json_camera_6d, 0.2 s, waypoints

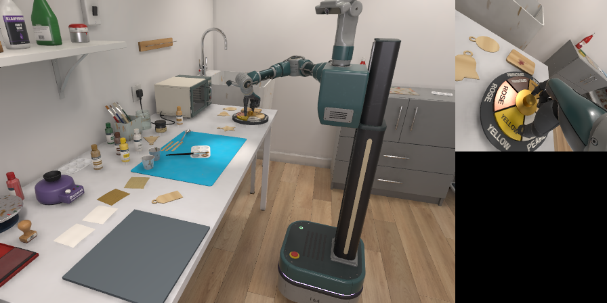R 124 -226 1722, -1 91 41, 53 -35 77, 49, tips 15 3 125, 15 91 125, 6 43 74, -10 39 64, -21 39 59. Base. Camera 554, 1 -91 -41
{"arm": {"position": [0.124, -0.226, 1.722], "rotation": [-0.849, -0.227, 0.477, 0.529, -0.347, 0.775], "gripper": 0.049, "thumb": [0.015, 0.003, 0.125], "index": [0.015, 0.091, 0.125], "middle": [0.006, 0.043, 0.074], "ring": [-0.010, 0.039, 0.064], "little": [-0.021, 0.039, 0.059]}, "base": [0.000, 0.000, 0.000]}

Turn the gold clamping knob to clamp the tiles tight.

{"arm": {"position": [0.124, -0.223, 1.723], "rotation": [-0.848, -0.226, 0.479, 0.530, -0.346, 0.774], "gripper": 0.050, "thumb": [0.015, 0.002, 0.125], "index": [0.015, 0.091, 0.125], "middle": [0.006, 0.043, 0.074], "ring": [-0.010, 0.040, 0.065], "little": [-0.021, 0.039, 0.059]}, "base": [0.000, 0.000, 0.000]}
